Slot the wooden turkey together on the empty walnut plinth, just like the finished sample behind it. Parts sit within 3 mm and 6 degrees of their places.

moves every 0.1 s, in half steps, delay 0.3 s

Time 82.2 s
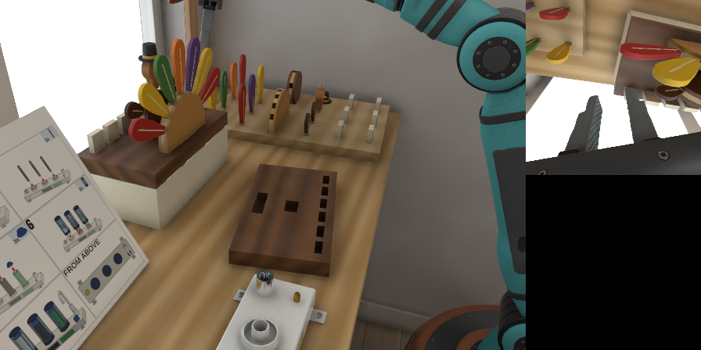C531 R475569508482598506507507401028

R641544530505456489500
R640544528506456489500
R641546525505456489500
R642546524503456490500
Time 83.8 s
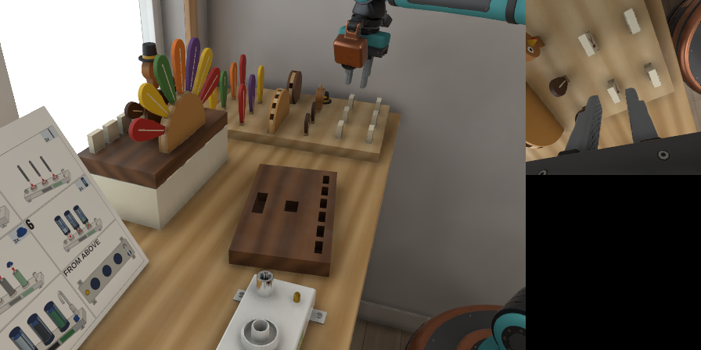C531 R563600526497600501588503452028

R590540518499490496500
R561528513
R534516508501498497500
hold
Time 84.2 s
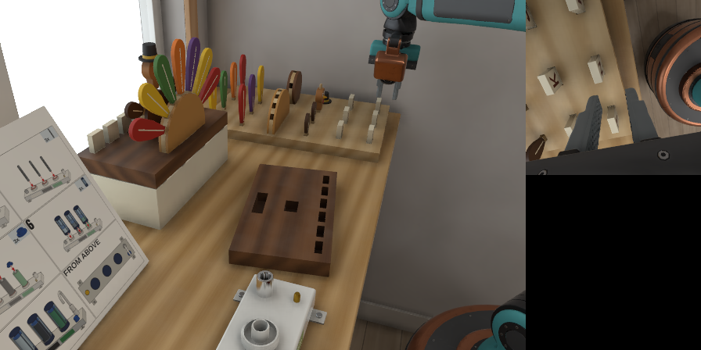C531 R584609529499600500595501467028

hold
hold
hold
hold
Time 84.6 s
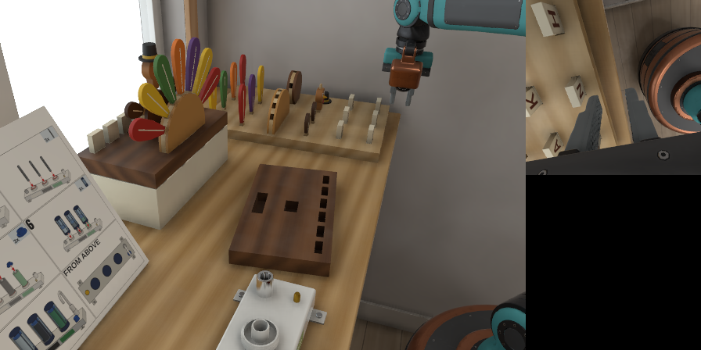C531 R592613531500600500595500470028

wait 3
R491496499
R478498503
R457504509
R440512515
R434524517
R440536515
